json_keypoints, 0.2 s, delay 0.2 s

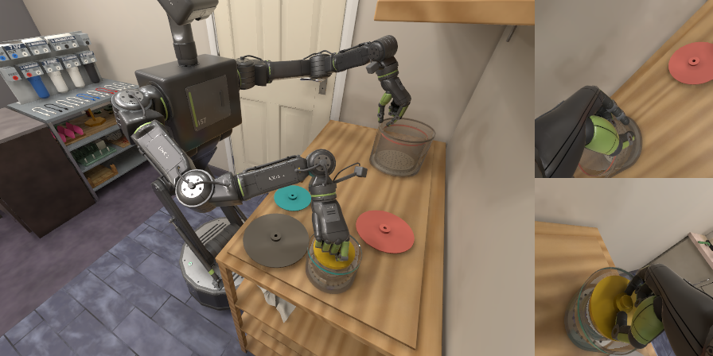R 632 -99 105, 3 -1 -100, 76 -65 3, 15, tips 16 26 106, 17 67 108, 7 45 62, -10 43 56, -22 42 51. L 564 362 259, -17 0 -99, -99 0 17, 3, tips 15 -33 124, 16 -60 126, 7 -43 74, -10 -40 66, -21 -39 60. Base. Camera 751 -480 635, -51 59 -62, 77 63 -3
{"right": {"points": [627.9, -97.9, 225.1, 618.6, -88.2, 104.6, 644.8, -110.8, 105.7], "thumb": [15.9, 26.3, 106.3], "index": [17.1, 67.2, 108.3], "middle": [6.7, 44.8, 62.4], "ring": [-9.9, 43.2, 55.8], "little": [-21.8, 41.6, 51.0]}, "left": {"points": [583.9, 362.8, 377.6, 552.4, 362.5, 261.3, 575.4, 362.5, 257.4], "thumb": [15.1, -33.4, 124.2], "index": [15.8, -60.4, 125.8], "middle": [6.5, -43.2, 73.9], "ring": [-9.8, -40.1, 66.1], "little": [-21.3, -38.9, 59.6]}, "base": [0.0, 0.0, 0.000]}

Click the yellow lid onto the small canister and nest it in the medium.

{"right": {"points": [627.8, -97.7, 213.2, 624.1, -92.7, 92.9, 639.3, -105.8, 93.6], "thumb": [17.2, 38.0, 100.6], "index": [19.2, 54.9, 103.1], "middle": [6.7, 44.8, 63.2], "ring": [-10.0, 43.4, 55.5], "little": [-21.4, 41.6, 51.1]}, "left": {"points": [583.9, 362.7, 377.6, 552.3, 362.4, 261.3, 575.6, 362.5, 257.3], "thumb": [15.0, -32.8, 124.2], "index": [15.7, -60.4, 125.8], "middle": [5.7, -43.4, 73.6], "ring": [-9.8, -40.3, 66.0], "little": [-21.1, -38.9, 59.7]}}
